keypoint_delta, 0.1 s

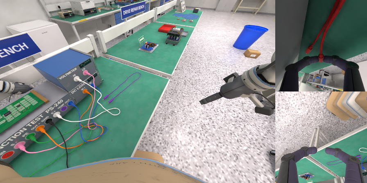R 278 307 213, -11 96 27, -92 0 -39, 19, tips 0 -18 130, 0 17 130. L -621 479 396, 23 84 50, -97 25 2, 7, tips 0 12 129, 0 -12 130. Base. Camera 1349, 0 77 64, 100 0 0

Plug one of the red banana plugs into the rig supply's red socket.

R500500500500500500500500500t500499500i500500500 L497491498511510476496513478t500488493i500520486 B500500500
